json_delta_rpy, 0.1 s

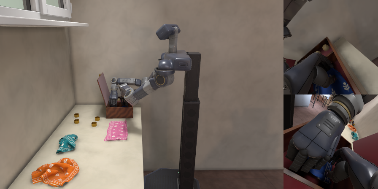R 529 -263 855, 0 1 -100, -14 99 1, 22, tips 15 28 124, 21 65 125, 4 66 126, -12 66 122, -28 67 109. L 431 -286 853, 0 -1 -100, -14 99 -1, 22, tips 15 -28 124, 21 -65 125, 4 -65 125, -12 -66 122, -27 -68 109. Base. Camera 63 1578 1542, 12 -95 -29, -99 -12 0

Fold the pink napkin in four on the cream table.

{"right": {"position": {"x": -0.3, "y": 0.7, "z": 11.2}}, "left": {"position": {"x": -0.4, "y": 0.5, "z": 11.0}, "middle": {"middle_x": 0.0, "middle_y": -0.1, "middle_z": 1.0}}}
